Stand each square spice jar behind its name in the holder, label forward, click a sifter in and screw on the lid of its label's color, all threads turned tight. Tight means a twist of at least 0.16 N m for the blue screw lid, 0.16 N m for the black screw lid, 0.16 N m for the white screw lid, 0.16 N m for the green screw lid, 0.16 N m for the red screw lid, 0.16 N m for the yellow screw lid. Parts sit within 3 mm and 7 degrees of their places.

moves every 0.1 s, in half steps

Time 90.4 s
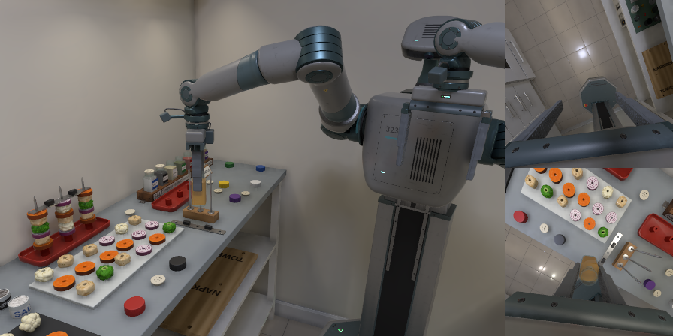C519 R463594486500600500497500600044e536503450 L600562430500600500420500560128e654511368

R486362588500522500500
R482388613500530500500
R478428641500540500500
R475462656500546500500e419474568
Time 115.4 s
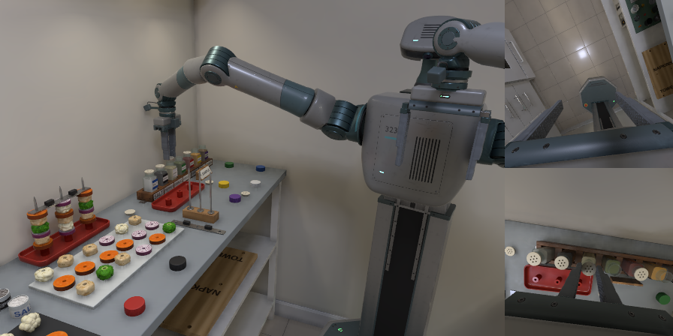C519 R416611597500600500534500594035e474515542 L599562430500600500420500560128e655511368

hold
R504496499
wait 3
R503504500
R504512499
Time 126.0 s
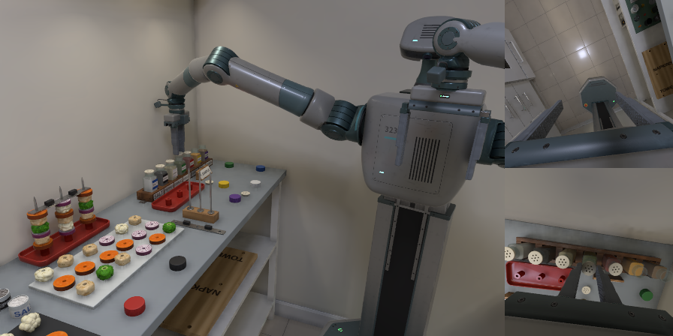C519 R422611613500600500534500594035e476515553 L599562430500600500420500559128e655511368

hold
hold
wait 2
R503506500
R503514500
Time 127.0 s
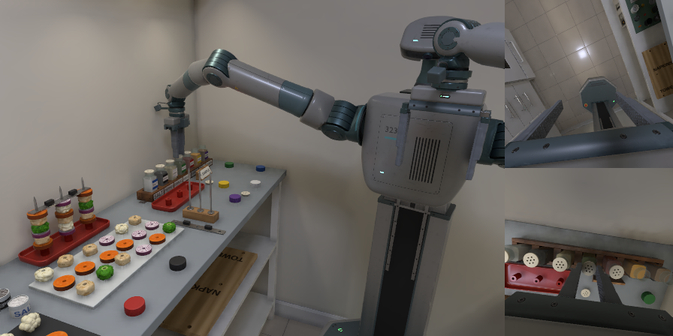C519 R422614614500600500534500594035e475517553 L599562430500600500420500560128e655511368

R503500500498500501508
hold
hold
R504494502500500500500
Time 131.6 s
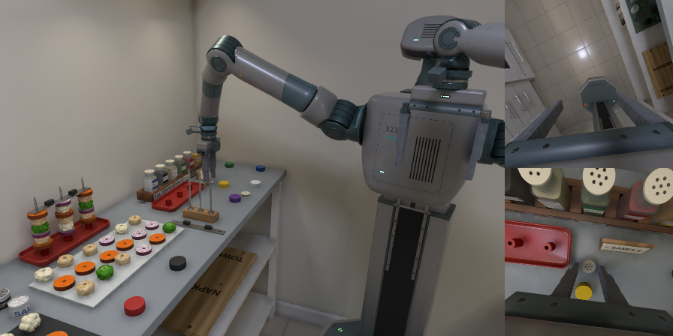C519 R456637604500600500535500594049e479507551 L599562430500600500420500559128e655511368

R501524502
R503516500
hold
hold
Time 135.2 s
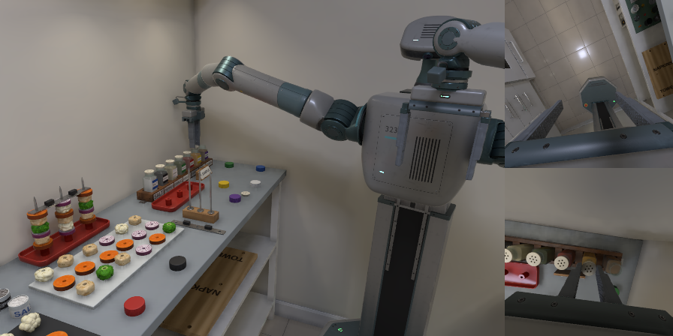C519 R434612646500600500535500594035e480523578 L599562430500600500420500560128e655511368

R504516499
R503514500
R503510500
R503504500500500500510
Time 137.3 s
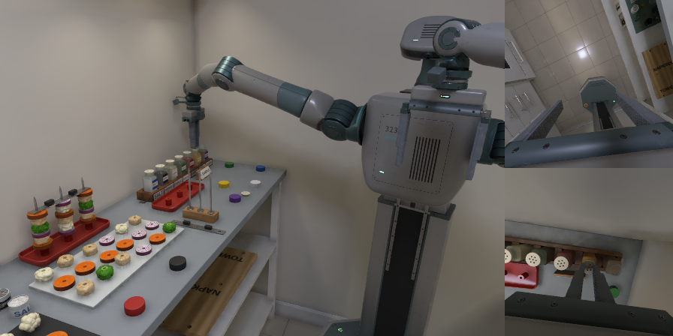C519 R434612646500600501535499594020e480523578 L599562430500600500420500559128e655511368

R503522500
R503524500
R503528500
R503534500497500500500e501516512
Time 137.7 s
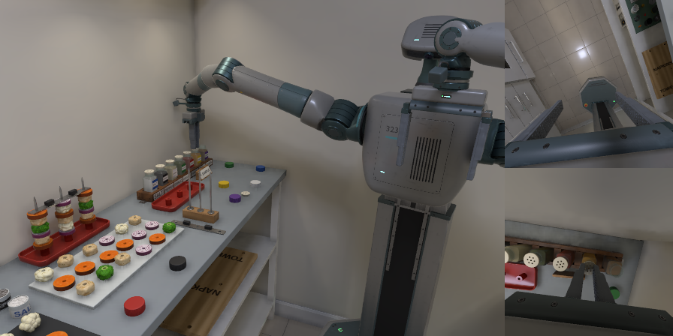C519 R434614646500600501534499594020e480524578 L600562430500600500420500560128e655511368

R503536500e502514513
hold
hold
hold
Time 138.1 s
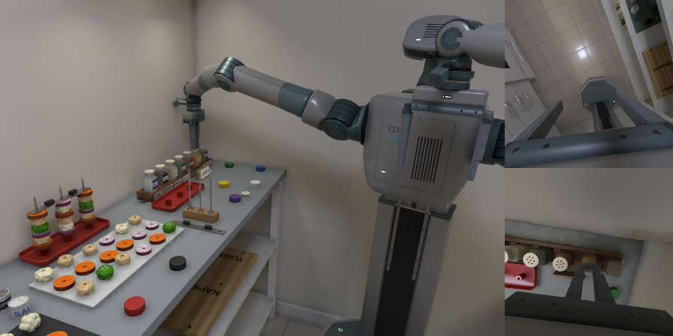C519 R434614646500600501534499594020e480525579 L600562430500600500420500560128e654511368

hold
R520506490497500500500
R540484477
R572484453
R600492427499500498508e507408420
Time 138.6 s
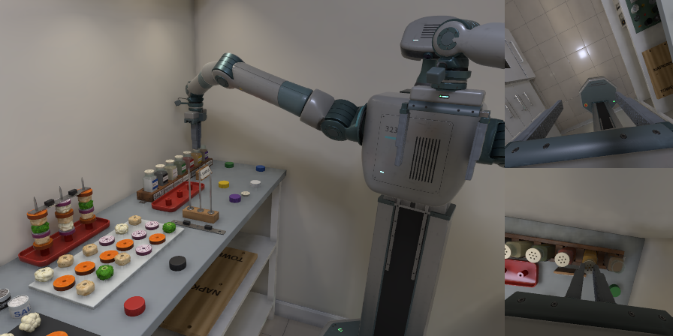C519 R436613645499600501534499594020e480519574 L599562431500600500420500559128e654511368

R616504405499492498500e514402412
R622512389500480500513e522402416
R620526380499470498500e528410427
R614536375499460498508e533416438
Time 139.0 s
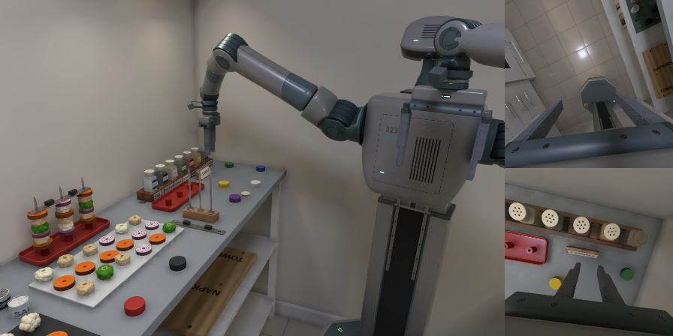C519 R456615628499600500527500596041e483503561 L600562430500600500420500559128e655511368

R608540371499454498500e537422450
R603540368499450498500e543426460
R600538363499452498500e536438461
R598538361500454497500e533448468
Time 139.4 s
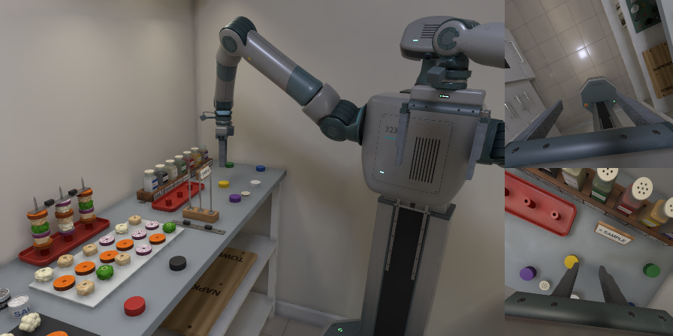C519 R472622608499600500502500600049e490491555 L599562430500600500420500559128e654511368

R598540364500462497500e526460471
R595544366499472498500e516476471
R590544380499484498500e503492470
R584540395e491504472
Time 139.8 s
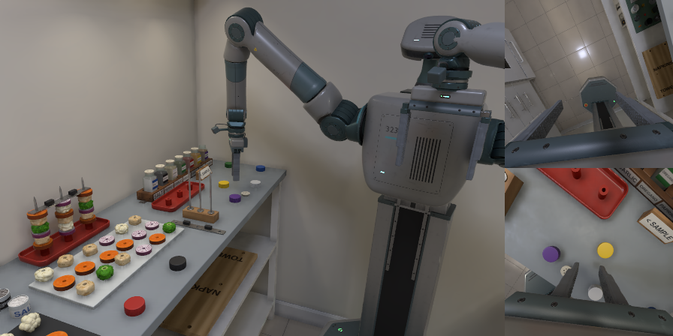C519 R485628589499600500485500599049e494485551 L600562430500600500420500559128e654511368

R568536421e482516469
R551530444e472526463
R532520469e476524468
hold
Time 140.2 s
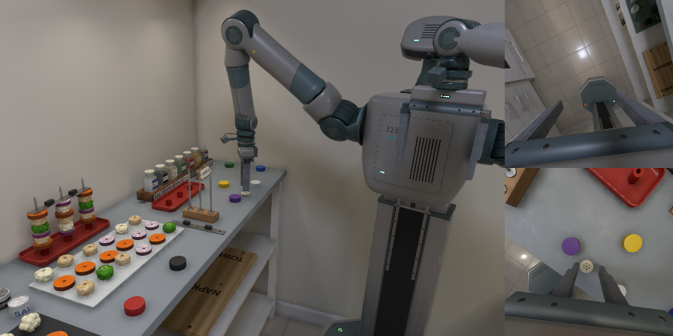C519 R495634576500600500483500599049e491488545 L599562430500600500420500559128e654511368

hold
hold
hold
hold
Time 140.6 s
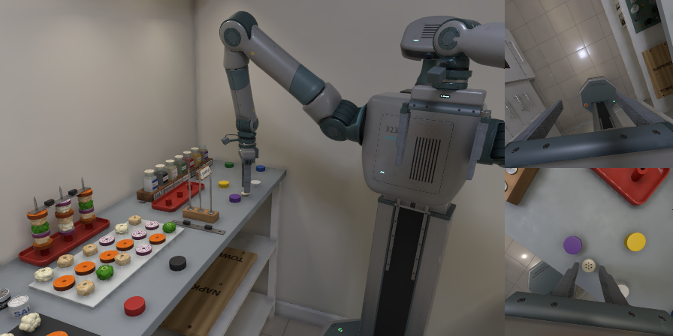C519 R496635575500600500483500599049e490489545 L599562430500600500420500560128e654511368

hold
hold
hold
R502500499
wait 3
R503510500
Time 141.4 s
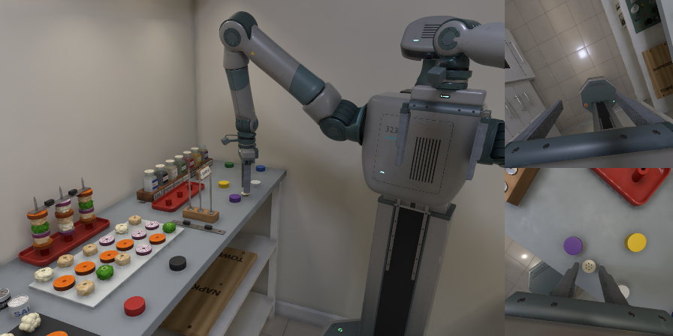C519 R496635575500600500483500599049e490489545 L599562430500600500420500559128e654511368

R504520502
R504526502
R502524503
hold
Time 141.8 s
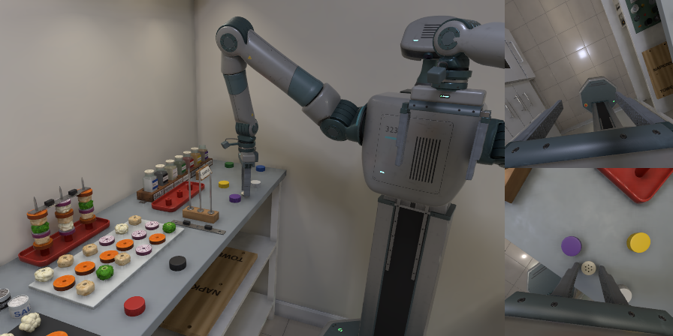C519 R496639575500600500483500599049e487492545 L599562430500600500420500559128e654511368

R503506500
hold
R504498499500500500483
R503498500
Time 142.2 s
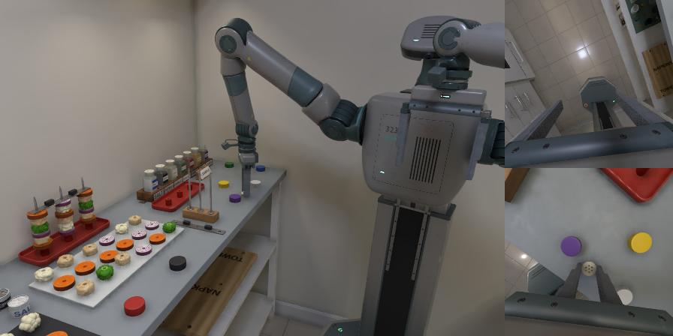C519 R496640575500600500483500599035e486494545 L600562430500600500420500559128e654511368

hold
hold
R503498500500500500496
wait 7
R497478510
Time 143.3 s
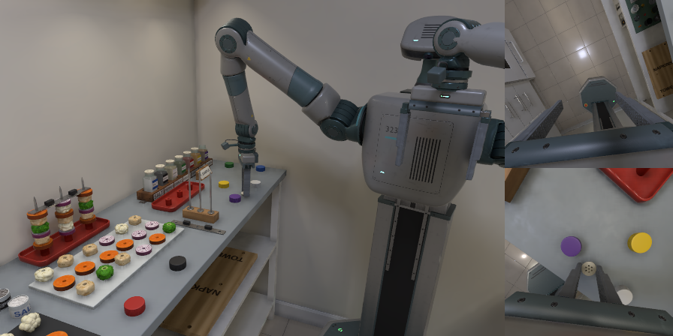C519 R496640575500600500483500599035e486493545 L599562430500600500420500559128e654511368

R488458524
R468438557e518472474
R450428587e500494453
R437430612500504500500e481520454
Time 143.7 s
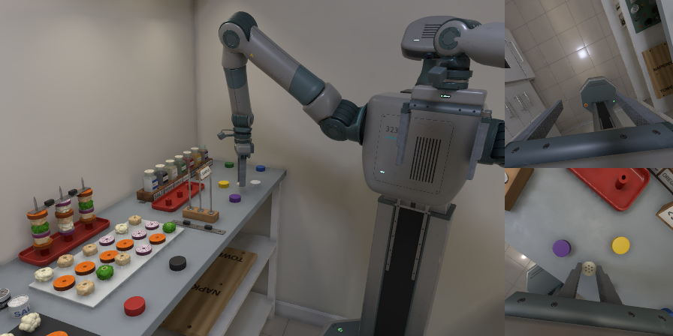C519 R490631584500600500483500599035e489489544 L600562430500600500420500559128e654511368

R428434624502510499500e473534478
R422442633502520499500
R422446639502528499500
R420450640500536500500
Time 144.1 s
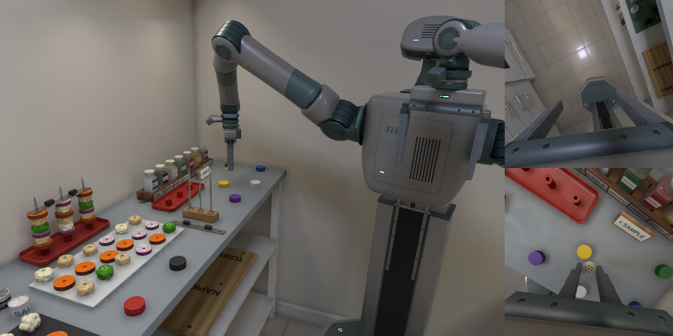C519 R477622605501600500494500600035e484496542 L599562430500600500420500560128e654511368

R417454640501542502500
R416456641501544502500
R416460641501546502500e477570580
R416462641501544502500e484572595
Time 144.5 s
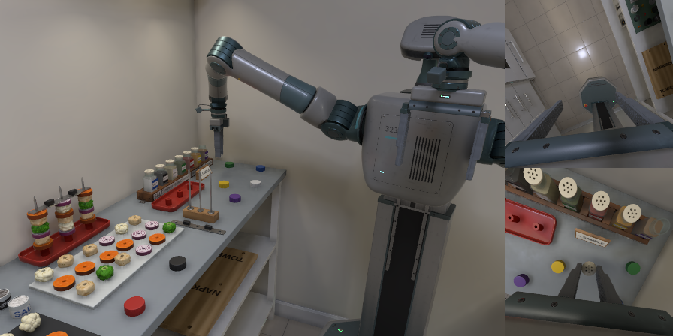C519 R463615627501600499518500598035e479507552 L599562430500600500420500559128e655511368

R417464642502540503500e491574604
R417464640502530503500e500578613
R419466636502520503500e509582626
R424474625
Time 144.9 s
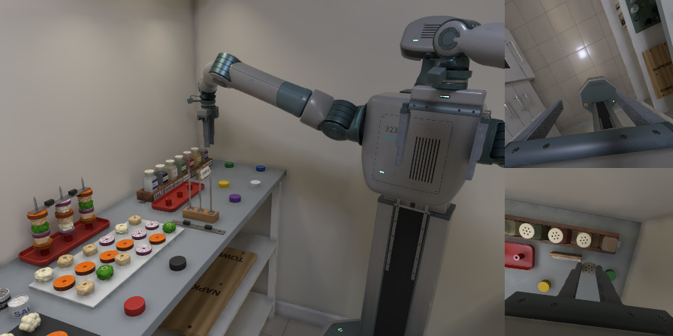C519 R449610649501600500534500594035e478520570 L599562430500600500420500560128e655511368

R432484613
R450502583
R466516555
R482518529
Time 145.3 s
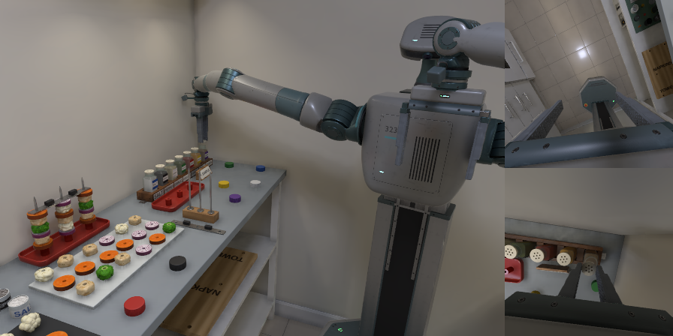C519 R441610662501600500535500594035e482533587 L599562431500600500420500560128e655512368

hold
hold
hold
hold
hold
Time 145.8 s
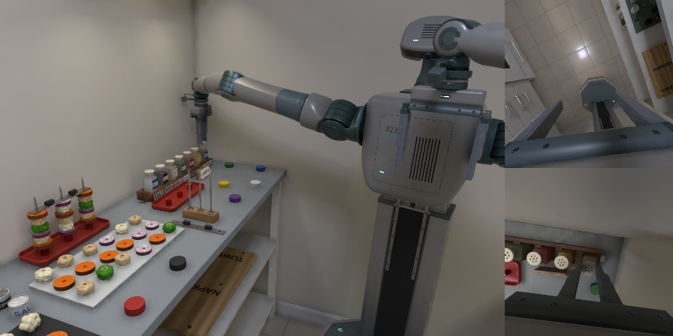C519 R440611663500600500535500594035e483535589 L599562430500600500420500559128e655512368

hold
hold
R503496500
hold
hold
R504498502
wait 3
R503506500
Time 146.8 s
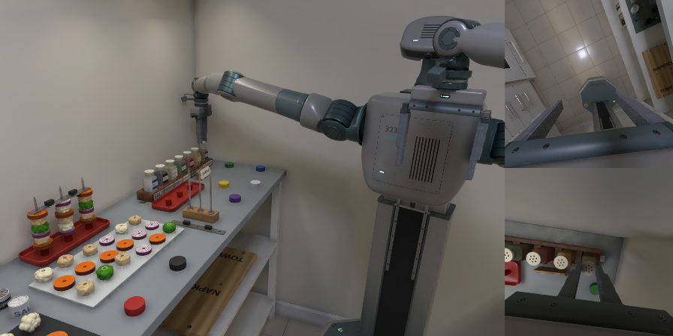C519 R440611663500600500535500594035e483535590 L599562430500600500420500559128e655511368

R504514499
R504520499
R504518499
hold
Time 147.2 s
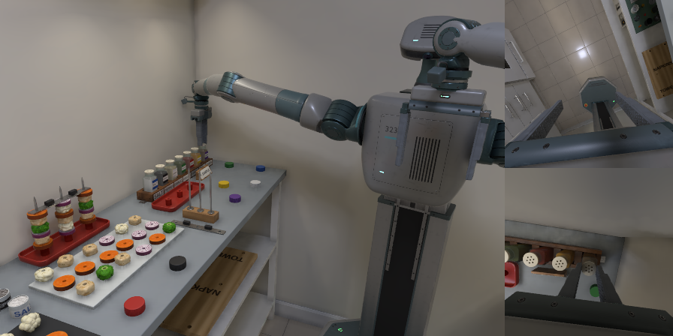C519 R440614663500600500535500594035e483536590 L599562430500600500420500559128e655511368

R503504500500500500510
R503500500500500500508
hold
hold
R503496500
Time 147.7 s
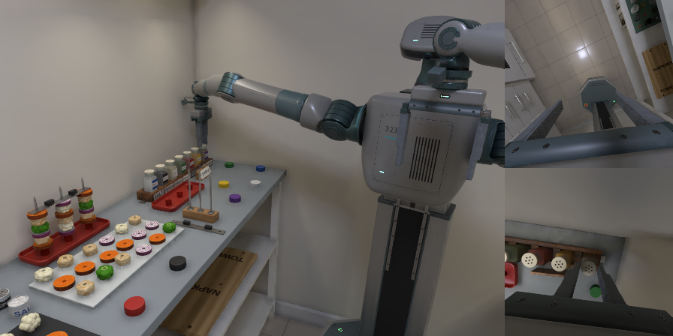C519 R440615663500600500535500594043e483537590 L599562430500600500420500559128e655511368

R503488500
R503478500
R503478500
hold
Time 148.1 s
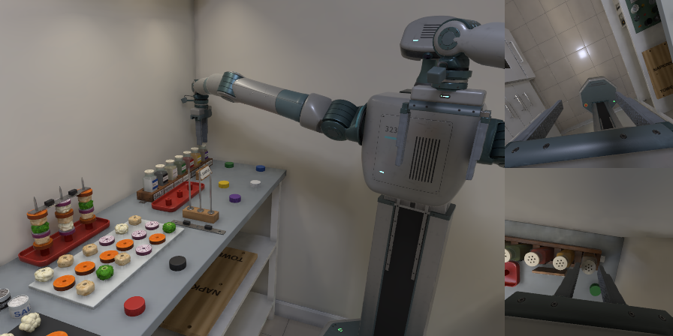C519 R440612663500600500535500594043e483536590 L599562430500600500420500559128e655511368

hold
hold
hold
R503498500498500501477
hold
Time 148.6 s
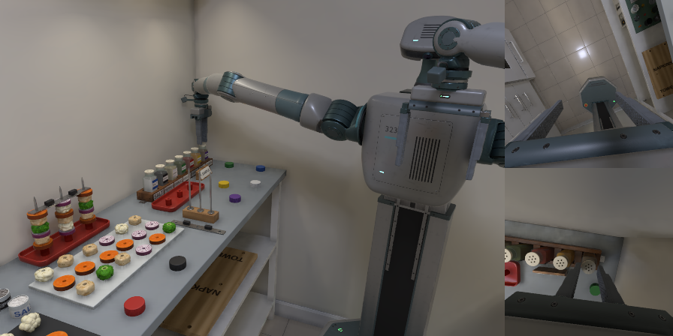C519 R440612663500600500535500594025e483536590 L599562430500600500420500559128e655511368

hold
R504498499500500500500
R504502499
R503510500
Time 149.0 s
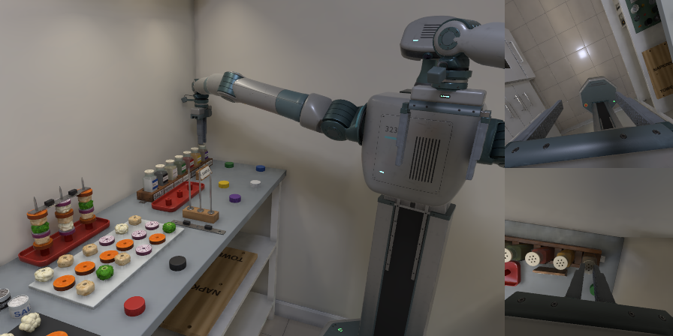C519 R440612663500600500535500594020e483536590 L599562430500600500420500560128e655511368

R503518500
R503524500
R503524500
R503530500
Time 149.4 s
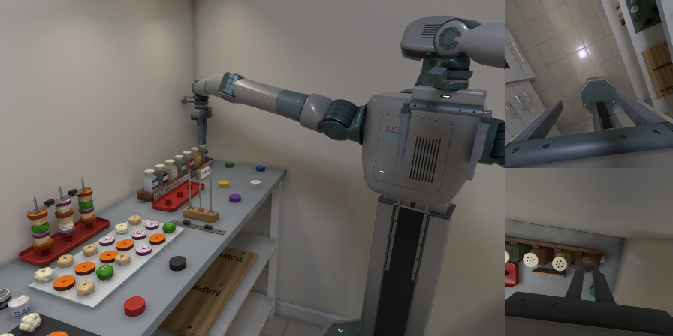C519 R440614663500600500534500594020e483537590 L600562430500600500420500559128e655511368

R504534502
R504534502
hold
hold
hold
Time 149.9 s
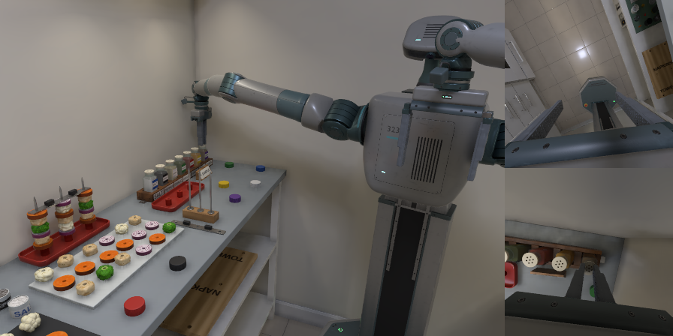C519 R440614663500600501534499594020e483538590 L600562430500600500420500560128e654511368

R517506492497504500500e496476485
R534484482497510500500
R565482466497522500500
R594490449497534500516
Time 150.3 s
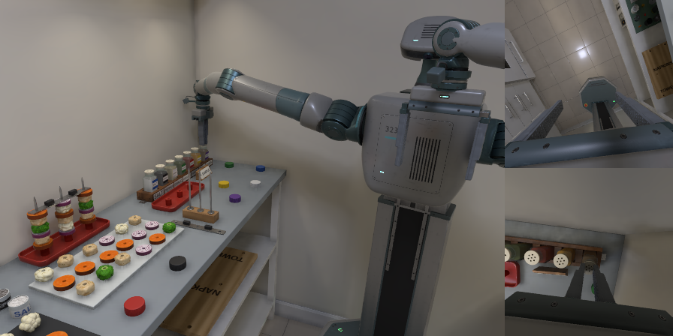C519 R444613661499600500538500592020e481532586 L599562431500600500420500559128e654511368

R621502442499546498500
R639516438499558498518e485442424
R650532447499566498500e490460443
R655542456499572498505e494474462
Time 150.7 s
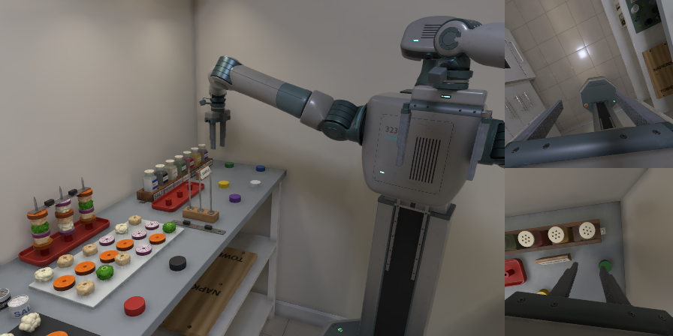C519 R463615652499600500563500578054e479522573 L600562430500600500420500559128e655511368

R657548470499574498500e497490482
R658550481499576498500e500502503
R657548492499572498500
R652546503499566498500
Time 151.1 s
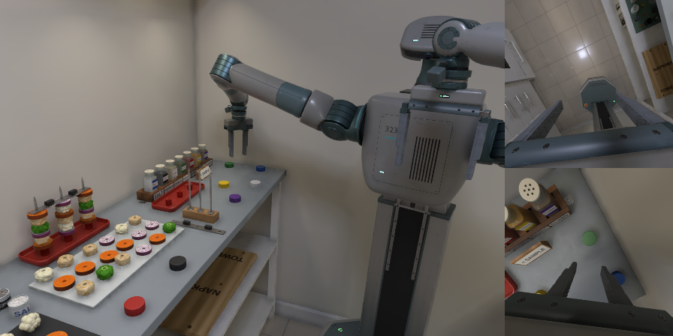C519 R488623649499600500588501547059e479521573 L599562430500600500420500560128e655511368

R637544512499554498500
R619540518500542497500
R592534516500530497500
R568528514502520499500
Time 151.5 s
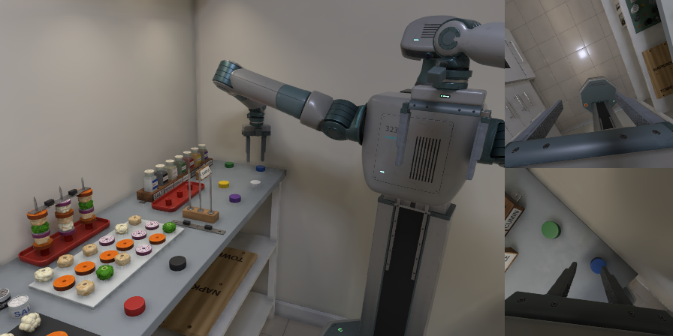C519 R507630651500600500598500522059e480527580 L600562430500600500420500559128e655511368

R542518509
hold
R510502503500502500500
hold
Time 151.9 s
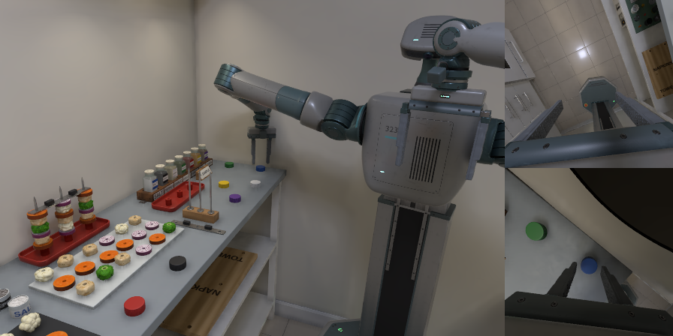C519 R512633652500600500599500517059e481529583 L599562430500600500420500559128e655511368

hold
R503512500
R503522500
R503532500
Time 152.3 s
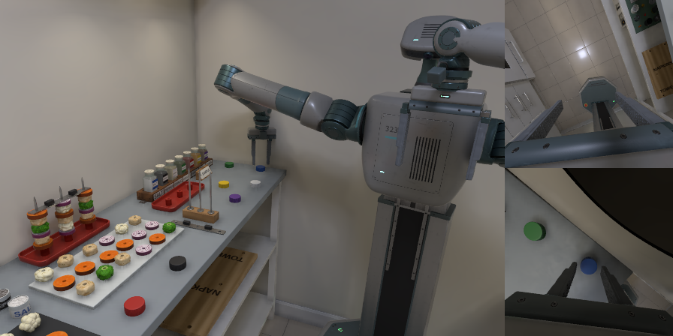C519 R512634652500600500599500517059e481530583 L599562430500600500420500559128e655511368

R503532500
R502528499
R502522499
hold
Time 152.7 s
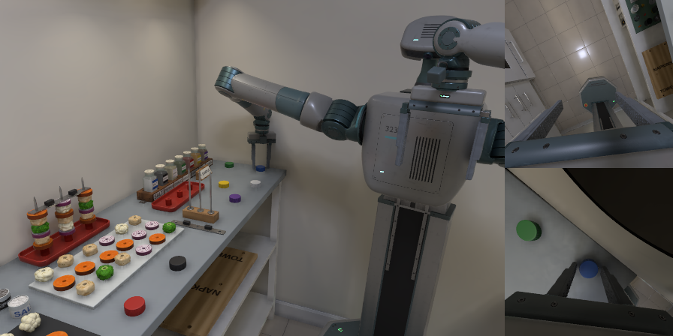C519 R512639652500600500599500517059e481531585 L599562430500600500420500560128e655511368

R503506500
hold
R503500500500500500480
hold
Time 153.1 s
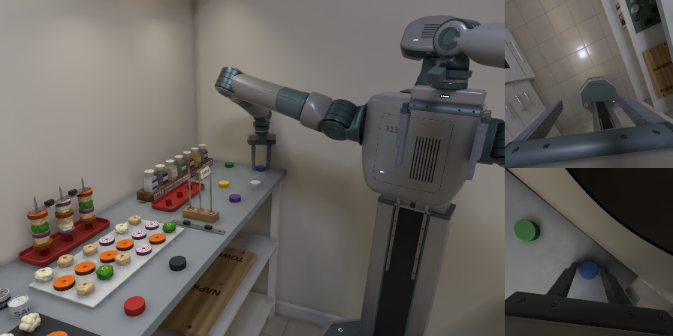C519 R512640652500600500599500517056e481532585 L599562430500600500420500559128e655511368

hold
hold
hold
R503498500500500500493
R503498500500500500504
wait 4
R492478493500496500500
R480458483498488501500
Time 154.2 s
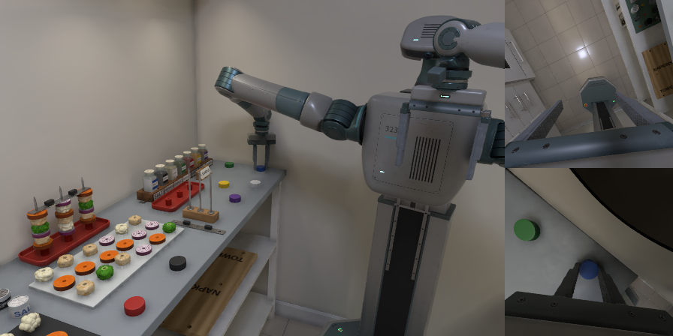C519 R512640652500600500598500517043e481531585 L599562430500600500420500560128e655511368

R450440460500472500500
R425432436500456500500
R399434416500438500500e489412398
R386438405500424500500
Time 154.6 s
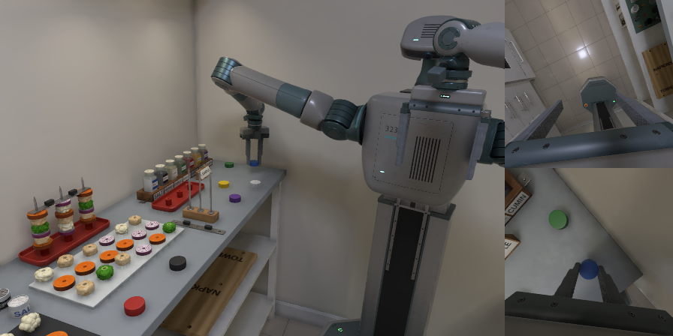C519 R501630644500600501593500537043e479521573 L599562430500600500420500559128e655511368

R377444400498410501500
R376450398498402501500
R376456398498396501500
R376462398500394500500e508446407
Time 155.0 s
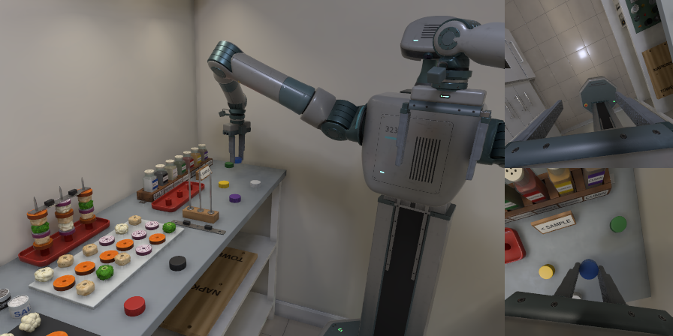C519 R482622628500600500563500578043e479509556 L599562430500600500420500560128e654511368

R378466401500394500500e510454417
R381468402500394500500e512460429
R384470405498392501500
R384470405498392501500
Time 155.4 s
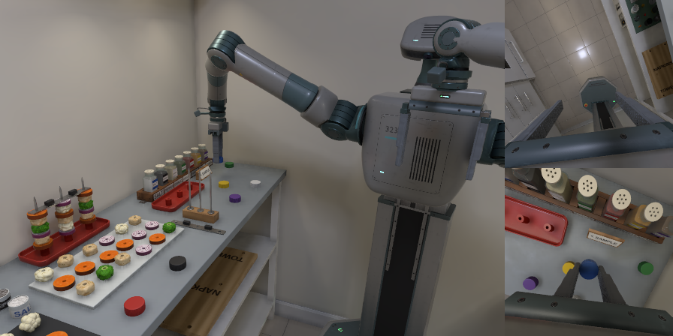C519 R462617612500600500509500600043e480503544 L599562430500600500420500560128e654511368

R385470406498392501500
R384470405498392501500e508484457
R382470403498392501500e508488464
R380470400498394501500e504494472
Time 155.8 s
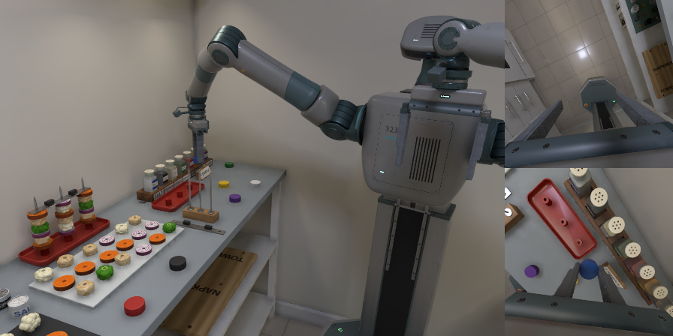C519 R443613597501600500451500587043e482500537 L599562430500600500420500560128e654511368

R376468398500396503500e500502473
R372468396500398503500
R373470398500404503500e481536464
R378474401500414503500e474550465
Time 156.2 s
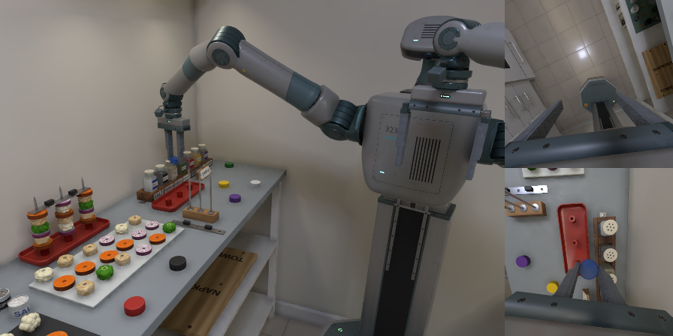C519 R423609580501600500412500547043e481502532 L599562430500600500420500560128e655511368

R393484410498428501500e470562463
R410496423498442501500e470564470
R435510444498460501500e474558482
R458520464498476501500e483546490
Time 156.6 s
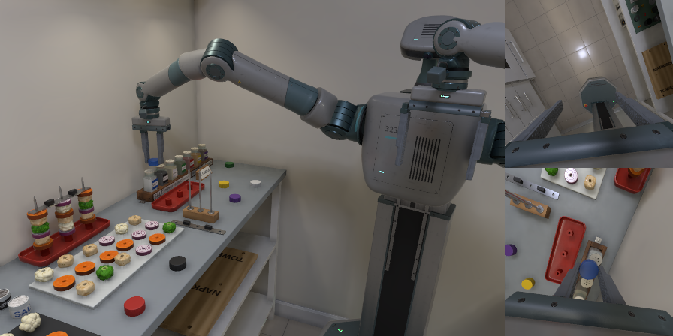C519 R407607567501600500401501513043e476511527 L599562430500600500420500560128e655511368

R478516481498488501500e490528500
R491508492
hold
hold
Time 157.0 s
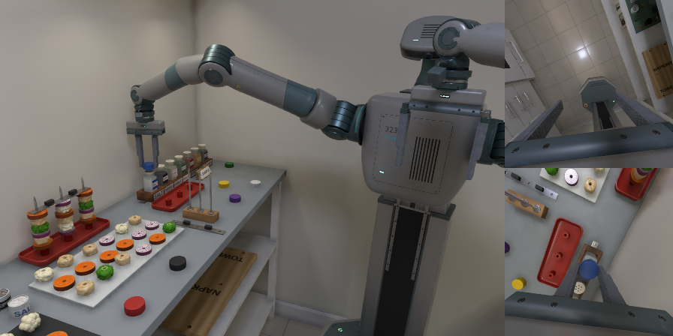C519 R404610565500600500400500508043e475514527 L599562430500600500420500560128e655511368

hold
hold
R504500502
R502504503
R502516503
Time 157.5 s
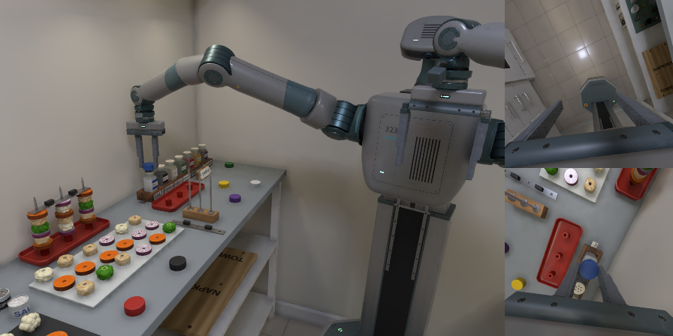C519 R404611565500600500400500508043e475514527 L599562430500600500420500559128e655511368

R501528502
R503532500
R503528500501506502500
R506518501501542502500
